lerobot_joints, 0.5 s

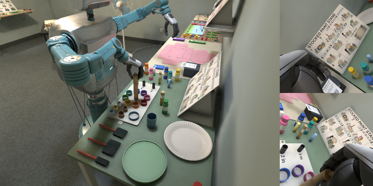R joints 105 35 -94 138 55 -73 72, 391 -38 941, 1 0 -100, 79 61 1, 20, tips 14 30 124, 22 64 126, 4 65 126. L joints 115 88 -77 117 94 -78 14, 449 385 1072, 0 0 -100, -96 29 0, 43, tips 15 -18 124, 21 -76 126, 4 -77 125. Torso joints 237. Base. Camera 777 -722 1419, -37 70 -61, 89 45 -1
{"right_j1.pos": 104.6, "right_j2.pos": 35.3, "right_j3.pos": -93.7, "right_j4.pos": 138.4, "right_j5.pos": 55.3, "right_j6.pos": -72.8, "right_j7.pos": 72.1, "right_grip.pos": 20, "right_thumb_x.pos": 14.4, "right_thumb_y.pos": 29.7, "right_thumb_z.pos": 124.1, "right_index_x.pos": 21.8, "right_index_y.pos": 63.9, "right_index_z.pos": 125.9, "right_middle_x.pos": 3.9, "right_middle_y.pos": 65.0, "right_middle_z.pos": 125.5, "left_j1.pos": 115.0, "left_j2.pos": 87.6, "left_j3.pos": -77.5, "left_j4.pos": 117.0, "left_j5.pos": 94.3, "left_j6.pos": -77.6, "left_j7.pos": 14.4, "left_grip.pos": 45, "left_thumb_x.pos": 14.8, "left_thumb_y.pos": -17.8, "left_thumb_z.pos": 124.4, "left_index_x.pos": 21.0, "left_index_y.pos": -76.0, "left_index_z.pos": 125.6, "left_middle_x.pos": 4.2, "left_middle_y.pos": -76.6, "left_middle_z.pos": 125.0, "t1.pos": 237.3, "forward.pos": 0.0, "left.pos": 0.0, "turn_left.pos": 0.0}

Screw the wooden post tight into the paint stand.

{"right_j1.pos": 104.4, "right_j2.pos": 34.3, "right_j3.pos": -93.5, "right_j4.pos": 138.8, "right_j5.pos": 54.5, "right_j6.pos": -75.6, "right_j7.pos": 75.7, "right_grip.pos": 5, "right_thumb_x.pos": 16.1, "right_thumb_y.pos": 39.3, "right_thumb_z.pos": 121.6, "right_index_x.pos": 21.3, "right_index_y.pos": 56.0, "right_index_z.pos": 123.9, "right_middle_x.pos": 3.9, "right_middle_y.pos": 61.0, "right_middle_z.pos": 124.0, "left_j1.pos": 115.0, "left_j2.pos": 87.6, "left_j3.pos": -77.5, "left_j4.pos": 117.0, "left_j5.pos": 94.2, "left_j6.pos": -77.6, "left_j7.pos": 14.4, "left_grip.pos": 45, "left_thumb_x.pos": 14.8, "left_thumb_y.pos": -17.8, "left_thumb_z.pos": 124.4, "left_index_x.pos": 21.0, "left_index_y.pos": -76.2, "left_index_z.pos": 125.8, "left_middle_x.pos": 4.3, "left_middle_y.pos": -76.6, "left_middle_z.pos": 124.9, "t1.pos": 237.5, "forward.pos": 0.0, "left.pos": 0.0, "turn_left.pos": 0.0}
